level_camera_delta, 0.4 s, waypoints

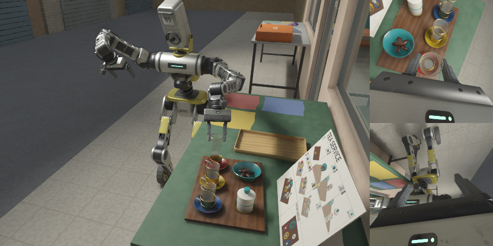R -330 490 1535, 34 81 49, -91 14 39, 110. L 133 601 1040, -4 81 -58, -100 0 7, 51. Base. Camera 755, 0 45 89, 100 0 0

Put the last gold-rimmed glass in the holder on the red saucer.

R500500500 L501510497500500500497 B500500500
